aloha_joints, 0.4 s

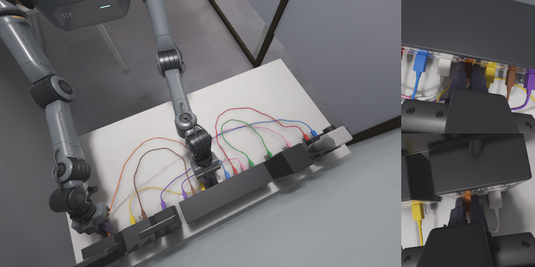R joints 56 -10 9 38 18 -57 -24, 799 -186 57, 56 5 -83, 8 -100 0, 11. L joints 45 -4 -2 56 15 -66 -7, 767 219 57, 57 4 -82, 9 -100 1, 11. Torso joints 368. Base. Camera 812 149 794, -31 13 -94, 35 94 2
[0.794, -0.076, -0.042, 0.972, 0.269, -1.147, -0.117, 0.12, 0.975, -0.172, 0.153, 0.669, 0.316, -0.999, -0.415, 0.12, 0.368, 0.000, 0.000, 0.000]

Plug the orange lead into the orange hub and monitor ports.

[0.770, -0.077, -0.042, 1.003, 0.270, -1.141, -0.118, 0.00, 0.945, -0.177, 0.146, 0.715, 0.322, -1.005, -0.421, 0.00, 0.368, 0.001, 0.000, 0.000]
